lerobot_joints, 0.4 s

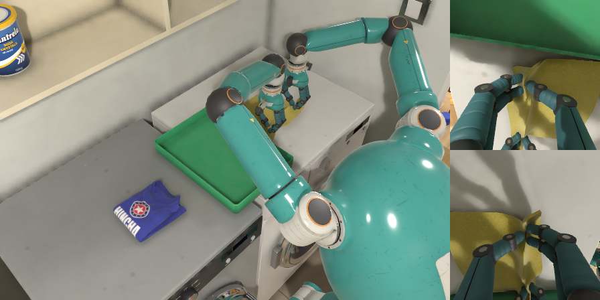R joints 139 71 -100 102 112 -84 -134, 509 -194 40, -5 -4 -100, -98 -18 6, 2, tips 0 -9 143, 12 10 144, -12 9 144. L joints 147 35 -102 87 -58 75 84, 483 -48 39, -4 0 -100, 98 18 -4, 2, tips 0 10 143, 12 -10 145, -12 -9 145. Torso joints 336. Base. Camera -213 726 1003, 53 -44 -72, -65 -76 -1
{"right_j1.pos": 139.1, "right_j2.pos": 70.6, "right_j3.pos": -100.4, "right_j4.pos": 102.3, "right_j5.pos": 112.1, "right_j6.pos": -83.8, "right_j7.pos": -134.0, "right_grip.pos": 1, "right_thumb_x.pos": 0.0, "right_thumb_y.pos": -9.1, "right_thumb_z.pos": 142.7, "right_index_x.pos": 11.5, "right_index_y.pos": 9.8, "right_index_z.pos": 144.5, "right_middle_x.pos": -11.5, "right_middle_y.pos": 9.3, "right_middle_z.pos": 144.1, "left_j1.pos": 146.5, "left_j2.pos": 35.4, "left_j3.pos": -101.7, "left_j4.pos": 87.0, "left_j5.pos": -57.9, "left_j6.pos": 75.1, "left_j7.pos": 83.6, "left_grip.pos": 1, "left_thumb_x.pos": 0.0, "left_thumb_y.pos": 9.9, "left_thumb_z.pos": 143.4, "left_index_x.pos": 11.5, "left_index_y.pos": -9.7, "left_index_z.pos": 145.1, "left_middle_x.pos": -11.5, "left_middle_y.pos": -8.6, "left_middle_z.pos": 144.8, "t1.pos": 336.3, "forward.pos": 0.0, "left.pos": 0.0, "turn_left.pos": 0.0}

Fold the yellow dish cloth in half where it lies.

{"right_j1.pos": 139.6, "right_j2.pos": 68.8, "right_j3.pos": -99.3, "right_j4.pos": 97.7, "right_j5.pos": 114.0, "right_j6.pos": -87.0, "right_j7.pos": -136.3, "right_grip.pos": 0, "right_thumb_x.pos": 0.0, "right_thumb_y.pos": 0.9, "right_thumb_z.pos": 137.7, "right_index_x.pos": 11.5, "right_index_y.pos": 1.3, "right_index_z.pos": 141.4, "right_middle_x.pos": -11.5, "right_middle_y.pos": 2.3, "right_middle_z.pos": 141.0, "left_j1.pos": 146.6, "left_j2.pos": 35.4, "left_j3.pos": -100.7, "left_j4.pos": 83.0, "left_j5.pos": -56.2, "left_j6.pos": 78.3, "left_j7.pos": 80.9, "left_grip.pos": 0, "left_thumb_x.pos": 0.0, "left_thumb_y.pos": -2.7, "left_thumb_z.pos": 137.4, "left_index_x.pos": 11.5, "left_index_y.pos": -0.1, "left_index_z.pos": 141.8, "left_middle_x.pos": -11.5, "left_middle_y.pos": -0.2, "left_middle_z.pos": 141.6, "t1.pos": 336.3, "forward.pos": 0.0, "left.pos": 0.0, "turn_left.pos": 0.0}
